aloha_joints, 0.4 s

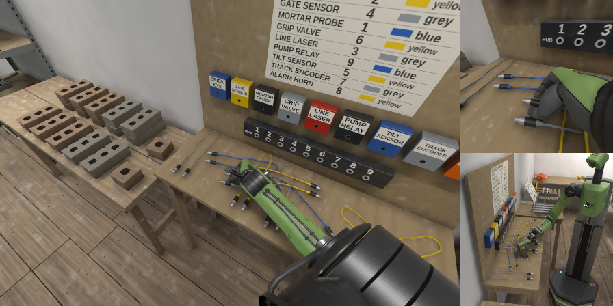R joints -2 27 102 -56 84, 532 -343 835, 50 26 -82, 49 -87 3, 15, tips 16 26 124, 16 68 125, 6 44 74, -10 40 67. Torso joints 727. Base. Head -34 46. Camera 116 -46 1483, 58 -39 -72, -56 -83 0
[-0.037, 0.473, 1.788, -0.983, 1.465, 0.16, 0.016, 0.026, 0.124, 0.016, 0.068, 0.125, 0.006, 0.044, 0.074, -0.010, 0.040, 0.067, 0.727, 0.000, 0.000, 0.000, -0.599, 0.800]

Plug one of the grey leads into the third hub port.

[-0.034, 0.471, 1.781, -0.979, 1.463, 0.09, 0.015, 0.030, 0.124, 0.015, 0.064, 0.125, 0.007, 0.044, 0.075, -0.010, 0.040, 0.067, 0.727, 0.000, 0.000, 0.000, -0.599, 0.800]
